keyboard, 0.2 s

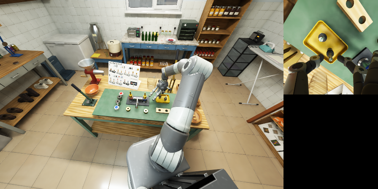R 203 767 677, -4 100 -3, -83 -5 -56, 42, tips 0 -34 176, 30 125 157, 0 31 178, -30 124 157. Base. Head -19 49. Camera 897, 0 76 66, 100 0 0

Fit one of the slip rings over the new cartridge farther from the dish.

> f19
